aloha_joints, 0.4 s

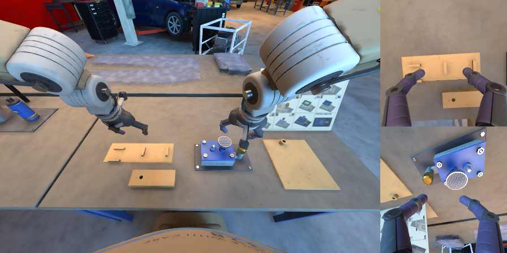R joints 132 12 -112 122 -70 10 127, 381 -160 173, 32 -10 -94, 35 94 2, 60, tips 0 -39 146, 0 38 147. L joints 129 28 -121 123 -62 2 -90, 410 217 143, 31 0 -95, -2 -100 0, 72, tips 0 45 146, 0 -44 147. Torso joints 430. Base. Head 0 48. Camera 107 1 517, 67 0 -75, 0 -100 0
[2.251, 0.480, -2.115, 2.138, -1.090, 0.040, -1.575, 0.57, 0.000, 0.045, 0.146, 0.000, -0.044, 0.147, 2.309, 0.215, -1.963, 2.134, -1.218, 0.177, 2.213, 0.48, 0.000, -0.039, 0.146, 0.000, 0.038, 0.147, 0.430, 0.000, 0.000, 0.000, 0.002, 0.839]

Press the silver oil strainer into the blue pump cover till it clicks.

[2.250, 0.480, -2.116, 2.137, -1.090, 0.039, -1.576, 0.57, 0.000, 0.044, 0.146, 0.000, -0.044, 0.147, 2.373, 0.497, -2.028, 2.250, -1.253, 0.166, 2.028, 0.48, 0.000, -0.040, 0.146, 0.000, 0.038, 0.147, 0.430, 0.000, 0.000, 0.000, 0.003, 0.838]
